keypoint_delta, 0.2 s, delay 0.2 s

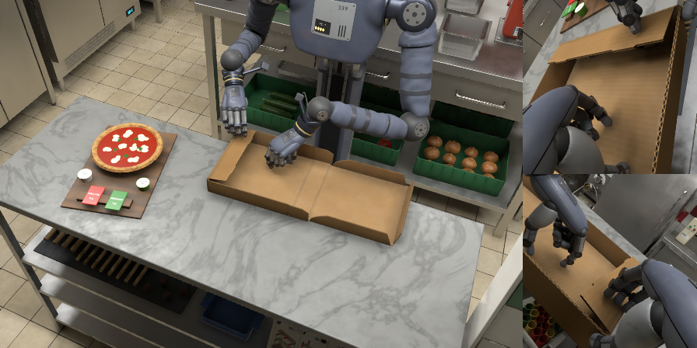R -48 1085 1227, 11 93 -34, 0 -34 -94, 46, tips 15 16 125, 21 77 125, 4 77 124, -12 72 122, -28 73 110. L 69 1132 1125, -1 100 0, 94 1 33, 32, tips 14 -14 124, 15 -77 125, 6 -44 74, -10 -40 66, -21 -39 59. Base. Camera 1149, 1 72 69, 100 -1 0

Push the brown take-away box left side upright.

R497501493486501515528511529t500502500i500499500m500499501r500505500l500505500 L502519499486500495515501505t503493501i501499501m500501499r500500500l500499500 B500500500
